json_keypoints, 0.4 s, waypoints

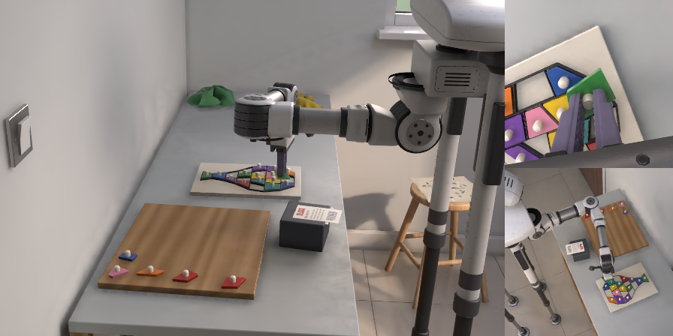R 525 -355 76, 0 0 -100, 23 97 0, 11. Base. Camera 579 1520 851, 2 -92 -38, -100 -2 2
{"arm": {"points": [525.4, -355.6, 195.8, 521.5, -370.2, 75.7, 528.7, -339.9, 75.8]}, "base": [0.0, 0.0, 0.000]}

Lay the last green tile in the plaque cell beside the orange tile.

{"arm": {"points": [506.4, -425.0, 179.2, 500.7, -436.7, 59.2, 511.9, -413.2, 59.2]}, "base": [0.1, 0.0, 0.000]}
